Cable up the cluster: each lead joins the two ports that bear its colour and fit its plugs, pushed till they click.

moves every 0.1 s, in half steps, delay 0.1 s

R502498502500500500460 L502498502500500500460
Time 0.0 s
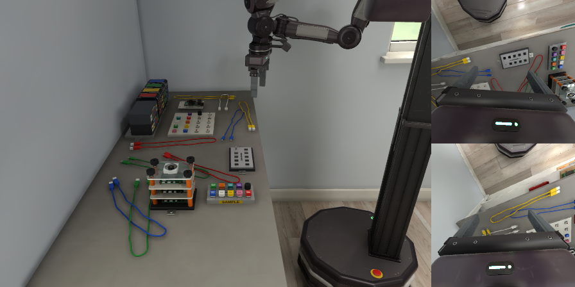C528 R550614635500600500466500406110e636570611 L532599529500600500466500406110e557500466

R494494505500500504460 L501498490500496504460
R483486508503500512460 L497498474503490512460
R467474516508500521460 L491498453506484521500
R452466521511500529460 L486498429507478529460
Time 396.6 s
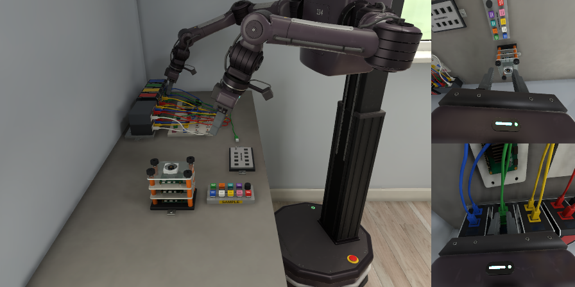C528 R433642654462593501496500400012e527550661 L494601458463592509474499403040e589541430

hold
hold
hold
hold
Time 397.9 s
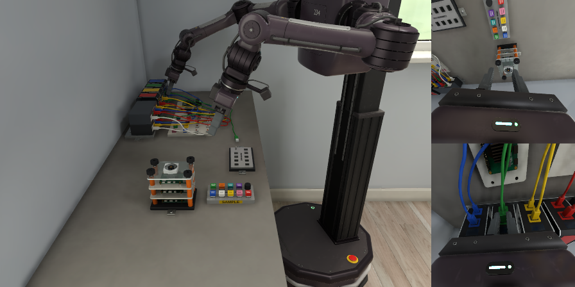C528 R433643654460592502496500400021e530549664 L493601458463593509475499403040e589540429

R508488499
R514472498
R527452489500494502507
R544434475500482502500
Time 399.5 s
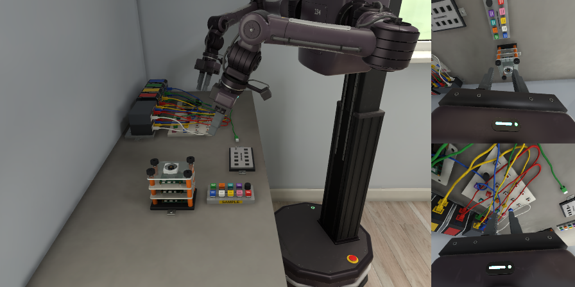C528 R480623605472590465578500438024e551543680 L493601458463593509474499403040e589540430

R575504415498458500500e472502487
R575508415498458500500e464502482
R574516418498460500500e457504474
R572526420498460500500
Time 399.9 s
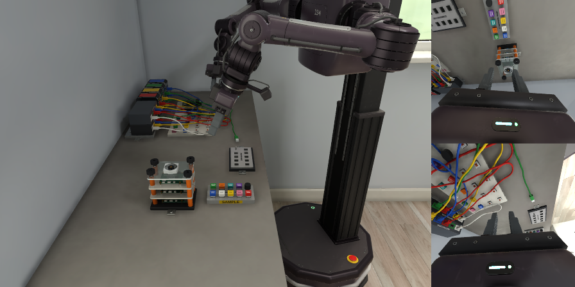C528 R496625586484589457594501466024e547543677 L493601458463593509474499403040e589541430

R568540424498464500500
R565554431498468500500
R554566440498474500500
R541574453498480500500
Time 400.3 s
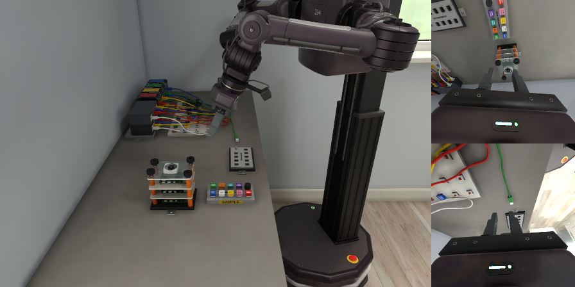C528 R510635569496589454600500493024e536547670 L493601458463593509474499403040e589540430

R529568471500486500500e466528463
R513550489500494500500e479518476
R504530500e493514489
R502514504e498506496
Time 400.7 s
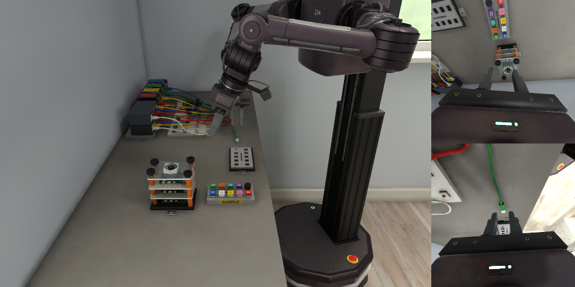C528 R515649564500589454600500501024e529553662 L493601458463593509474499403040e589541429

hold
R500498502
hold
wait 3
R502498504
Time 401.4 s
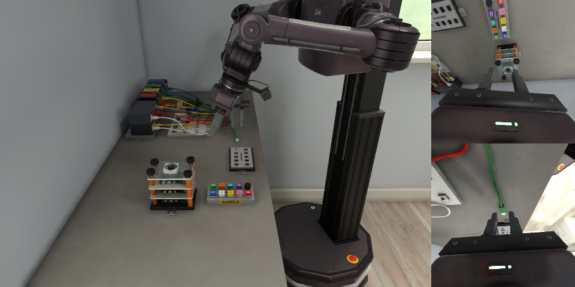C528 R515650564500589453600500501024e528554662 L493601458463593509474499403040e589540429

hold
hold
hold
R499510494502496500500
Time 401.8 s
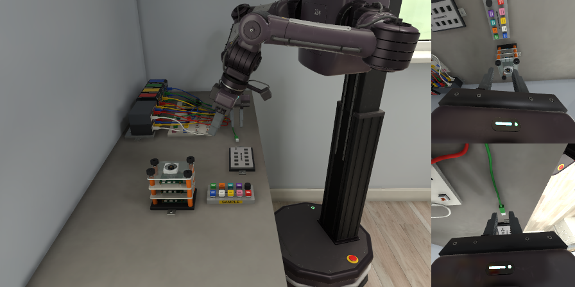C528 R515649564500588453600500501024e529554662 L493601458463593509474499403040e589540429

R498522486506492501500
R498530482508490501500
R498532482508492499500
R500530486506494499500
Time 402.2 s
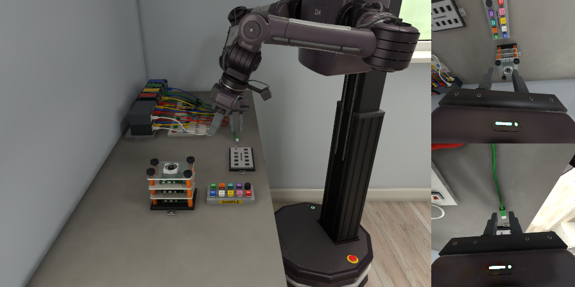C528 R514655561503590458600500507024e525556657 L493601458463593509475499403040e589540430

R501526488
R501518494
R502510502
hold
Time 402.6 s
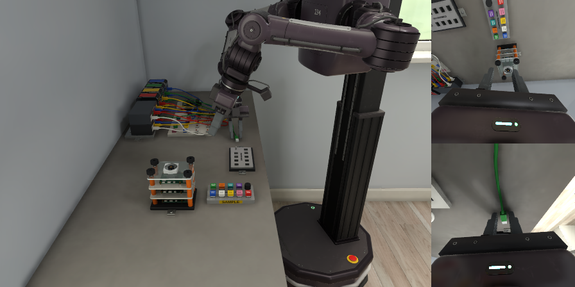C528 R514660558504591459600500508024e522559652 L493601458463593509474499403040e589540429

hold
R502504502500500500475
hold
hold
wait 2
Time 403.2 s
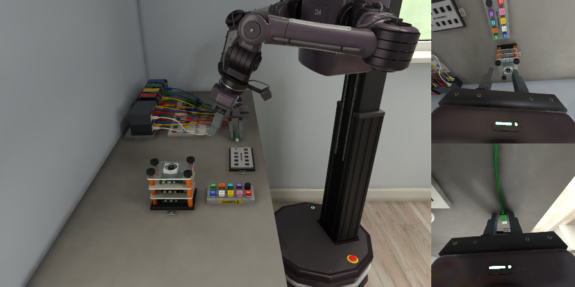C528 R514660559504591459600500508017e522559652 L493601458463593509474499403040e589540430

hold
hold
hold
R502484502
R502458502
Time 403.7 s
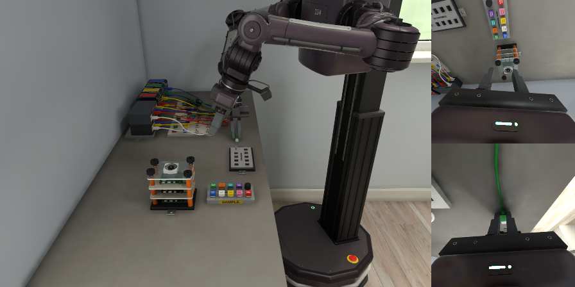C528 R514660559504591459600500508012e522559652 L493601458463593509474499403040e589540430

R500424500498506500500e504464520
R500400502496510500500e509454523
R500388502496512500500e513454527
R500384502496514498500e515454527
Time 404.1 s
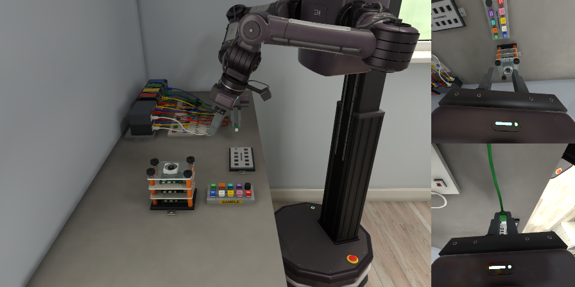C528 R514645559501591458600500504012e523552656 L493601458463593509474499403040e589540429

R496384504496516498500
R493384509494520501500
R488386517492526501500
R482388524488530501500
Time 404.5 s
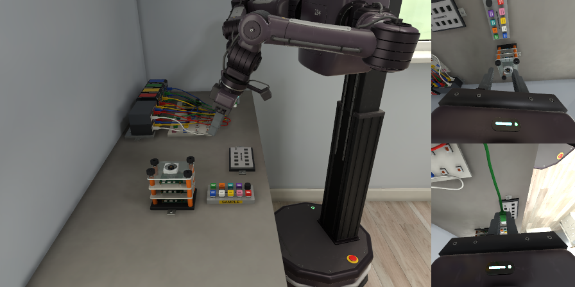C528 R513619560496589455600501491012e528543663 L493601458463593509474499403040e589540429

R476394535486536503500
R469398544486542503500
R463402550485546506500
R456410555485552508500
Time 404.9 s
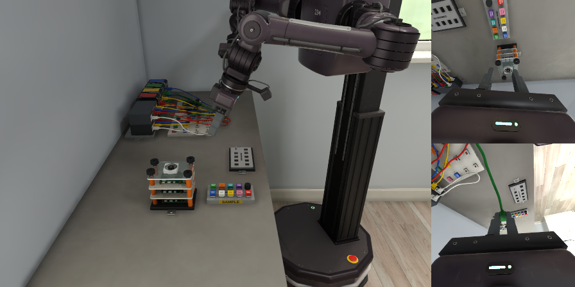C528 R507595567480584450593500464012e540538673 L493601458463593509474499403040e589540429

R439424553489560507500
R425438548491566507500e493482493
R407466534496570504500e450468467
R395496519500570500500
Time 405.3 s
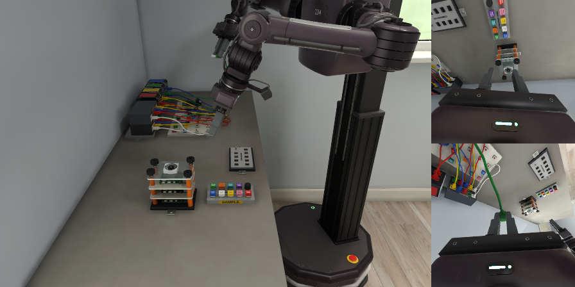C528 R491577580451577460563500423012e544534675 L494601458463593509475499403040e589540430

R394524505504564496500e405466422
R399546497505558493500e412454409
R407562496505548491500e428462413
R415574497503538490500e439490420
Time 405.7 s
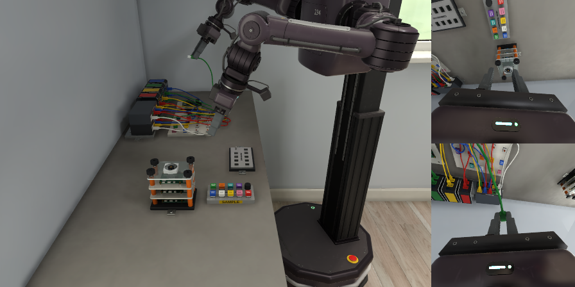C528 R471582581442580484526500403012e530527662 L493601458463593509474499403040e589540430

R427588498501528488500e448514431
R435598497501520488500
R443604496501512488500
R449608495501506488500
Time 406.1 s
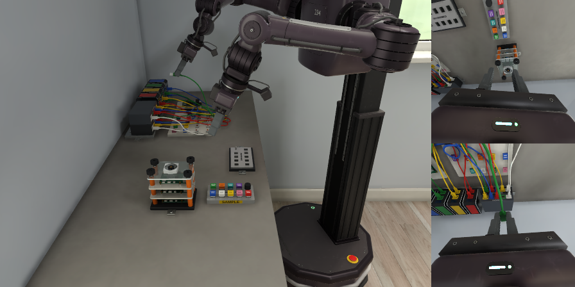C528 R453600580447585499502500400012e518528648 L493601458463593509474499403040e589541429

R451610497501504488500
R453608497501504488500
R460606498499502490500
R468598499499500494500
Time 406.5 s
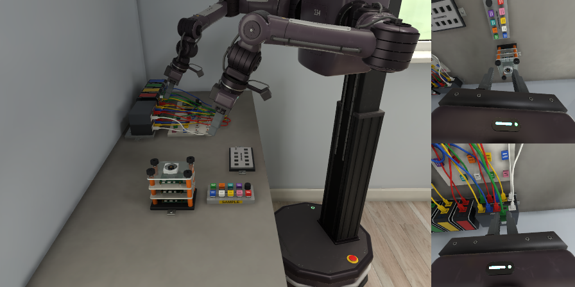C528 R441623579456590502497500400012e512539637 L493601458463593509475499403040e589541429

R480576500
R490552501
R498526502
R502508502500500500500
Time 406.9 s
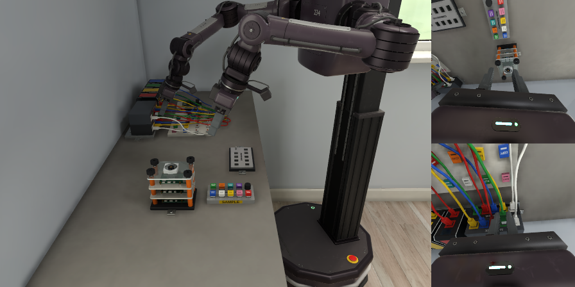C528 R436639578459591502496500400012e510547630 L493601458463593509474499403040e589540429

hold
hold
hold
hold
hold
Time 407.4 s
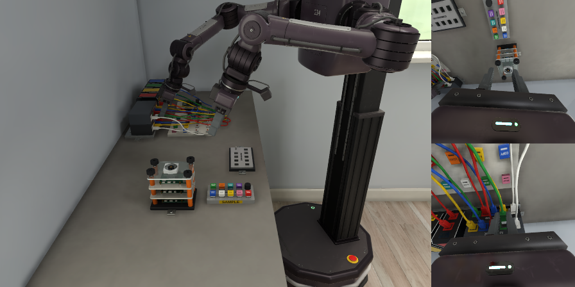C528 R436641578459591502496500400012e510548630 L493601458463593509474499403040e589541429

R504500502
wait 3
R500496502
R496494502
R492494503
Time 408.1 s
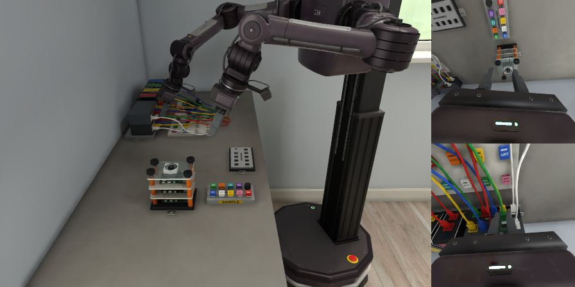C528 R436641578459591502496500400012e510548630 L493601458463593509474499403040e589541429

R490494503
R490496503
R492498501
R492500503
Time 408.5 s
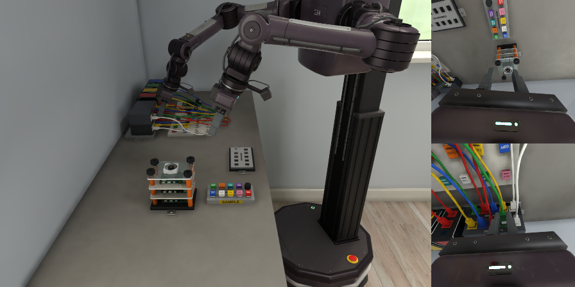C528 R433640579459591502496500400012e510548629 L493601458463593509474499403040e589541429

R492498503e496498482
R490498503
R488498503
R486498503
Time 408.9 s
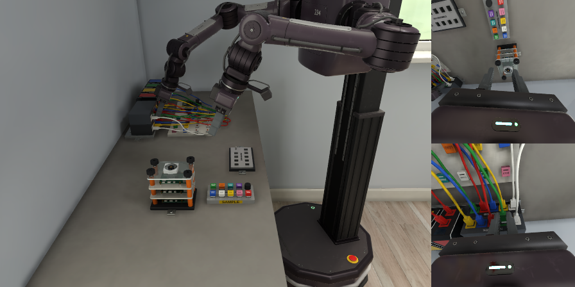C528 R431640579459591502497500400012e509548626 L494601458463593509475499403040e589540429

R484498504
R482498504
R478498504
R478498504
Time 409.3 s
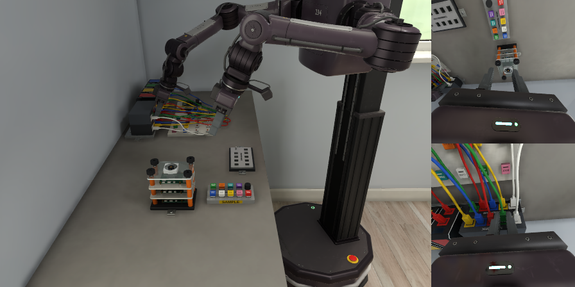C528 R430640579460592502497500400012e509548624 L494601458463593509474499403040e589541429

R476498505
R472498505
R466498506
R496502502500500502500
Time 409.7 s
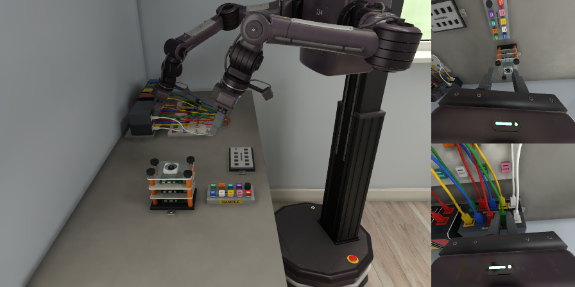C528 R430640579461592502497501400012e509549622 L494601458463592509475499403040e589541430

R496500504
hold
hold
hold
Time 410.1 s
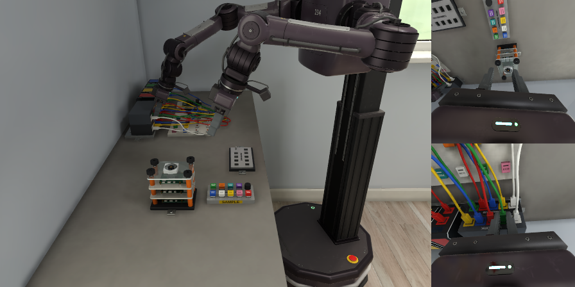C528 R430640579461592502497501400012e509548624 L493601458463593509474499403040e588541430

hold
R498498504499502506500
R502498504
R504498504
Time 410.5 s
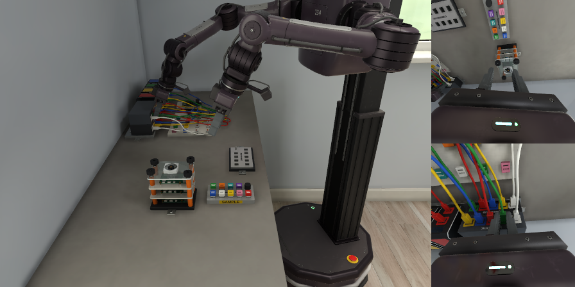C528 R430640579459591502497500400012e509548625 L493601457463593509474499403040e589541429

hold
hold
hold
R504498504500500500510
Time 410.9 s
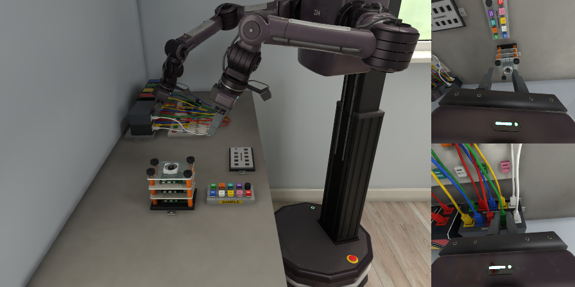C528 R430640579459591502497500400012e509548626 L493601458463593509475499403040e589540429

R504498504500500500505
hold
hold
hold
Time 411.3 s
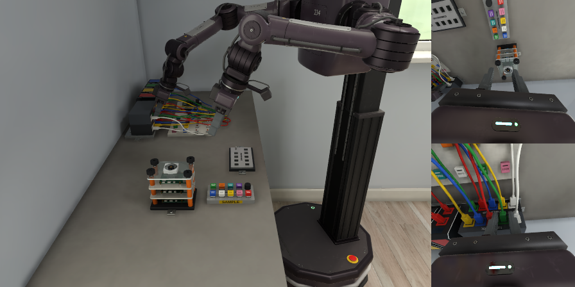C528 R430640579459591502497500400020e509548626 L493601458463593509474499403040e589540429

hold
R504494502
R512478501
R523458504500500500540
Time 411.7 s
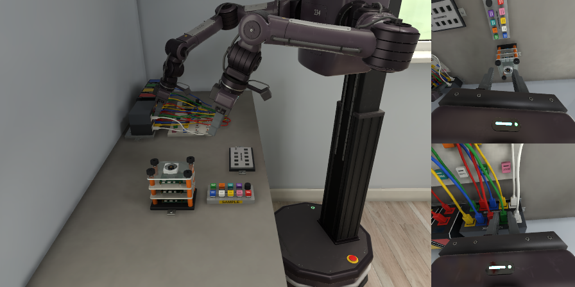C528 R431638579459591502497500400017e510547627 L493601458463593509474499403040e589540429

R538436516500496502540
R554422532500492504540
R573438557498488504540e539460596
R582460574499484506540
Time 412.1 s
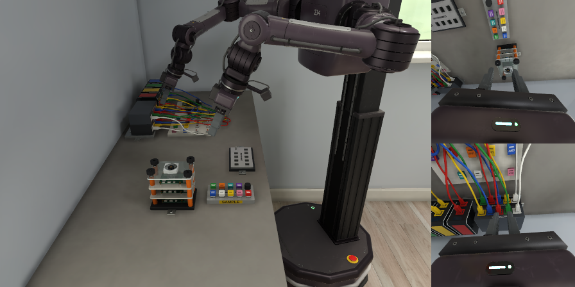C528 R440625583457590500501500400021e512542638 L493601458463593509474500403040e589540429

R587476581499482506540
R589482581498482504527
R587486575498482504500
R580488570501484506500
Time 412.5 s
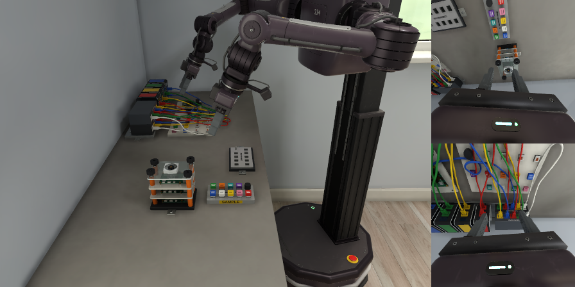C528 R459620601453588493514500401070e528538663 L493601458463593509474499403040e589540429

R562492554500488504500
R540494534498492502500
R520496516
hold
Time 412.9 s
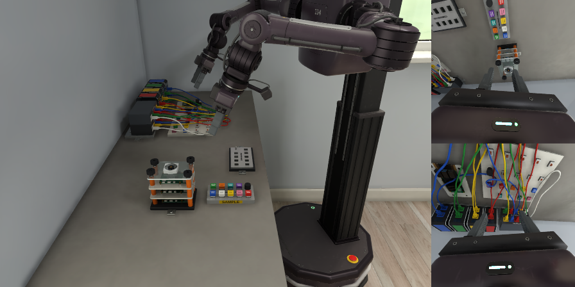C528 R471618611451586488522499402070e548541678 L494601458463593509475499403040e589540430

hold
hold
hold
hold
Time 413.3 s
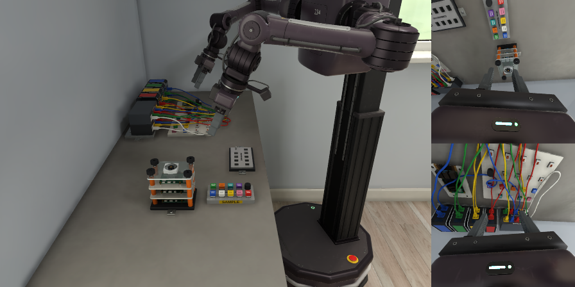C528 R470618611451587489522500402070e548541678 L493601458463593509474499403040e589540430

hold
hold
hold
R492518499503500488460
R479536496507498475460
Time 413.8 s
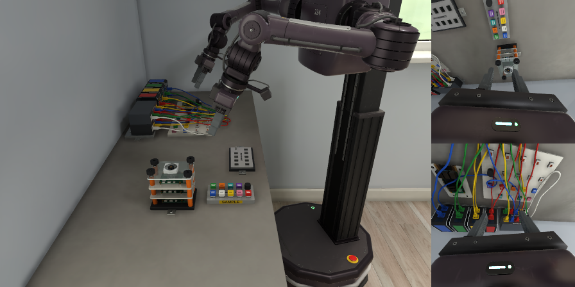C528 R470620611455588489522499402070e545541677 L494601458463593509474499403040e589540430

R469550493508498467460e413484437
R467556492510500463500e405488420
R465554492510498463500
R469554491510498463500
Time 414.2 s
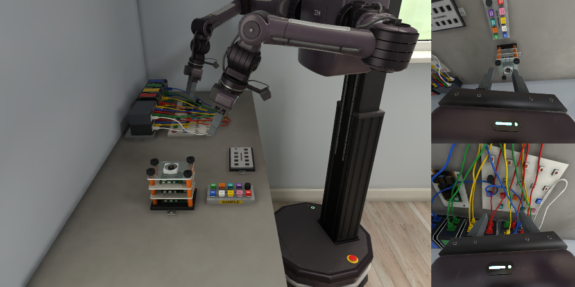C528 R463630609477597495523500403070e531539666 L493601458463593509475499403040e589541430

R475548495508500467500
R481536496507500475460
R490518499505500487460
R498504500502500498462
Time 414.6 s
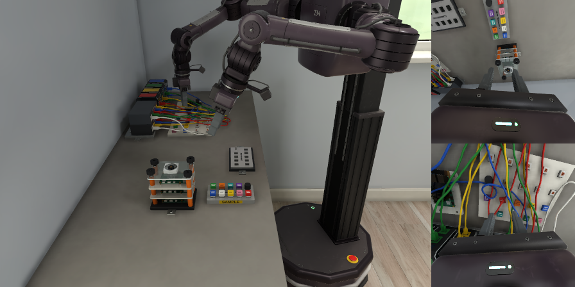C528 R457640608500600500524500403031e516542646 L493601458463593509474499403040e589541429

R502498504500500500500
hold
hold
hold
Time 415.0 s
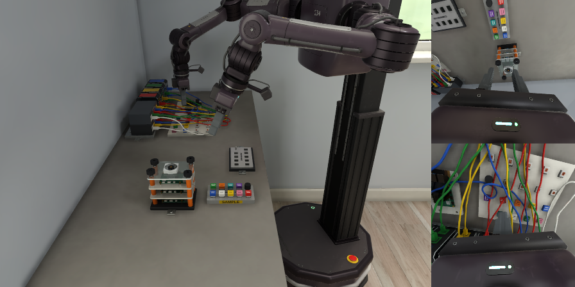C528 R457640608500600500524500403000e515542644 L494601458463593509474499403040e589541429

hold
R502516500
R504532502
R504542502
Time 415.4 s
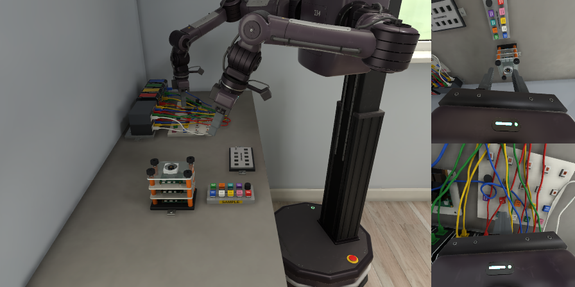C528 R457643608500600500524500403000e515543644 L493601458463593509474499403040e589541429

R500544500
R502542500
R504534502498500502524
R511522505
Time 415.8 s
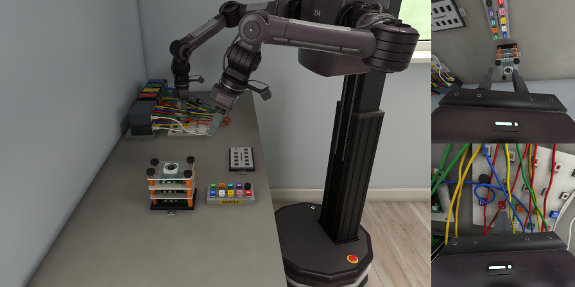C528 R457652607500600500524500403000e514548642 L493601458463593509474499403040e589541429

R519510506
R523502506500500500500
R521502506
R513500505
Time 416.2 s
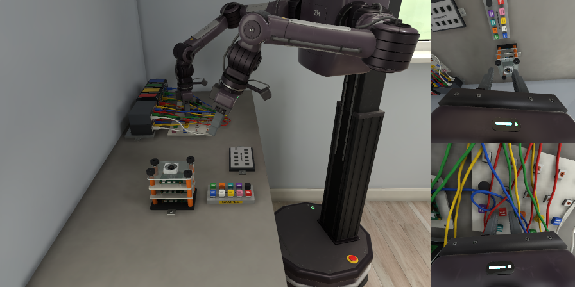C528 R461655609500600500524500403024e516549644 L493601458463593509474499403040e589541429

R506500501
R502504502
R502508502
R504510500
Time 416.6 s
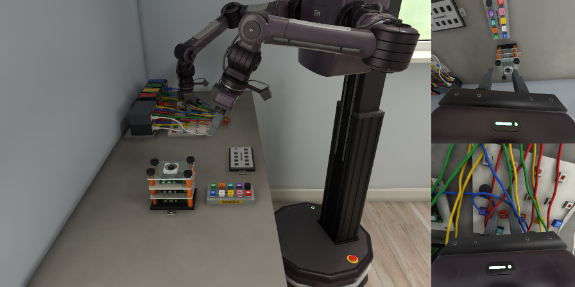C528 R461656609500600500524500403024e516550645 L493601458463593509474499403040e589541429

R504510500e495502487
R502506502
hold
hold
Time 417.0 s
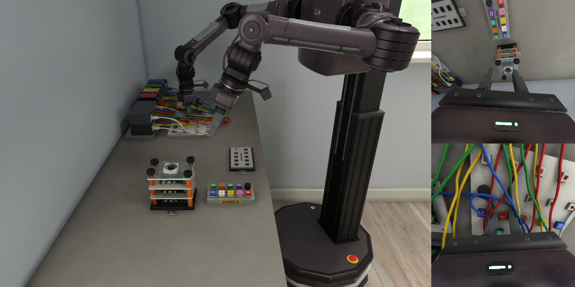C528 R461657609500600500524500403024e516550644 L493601458463593509474499403040e589540429

R502498502500500500490
hold
hold
hold
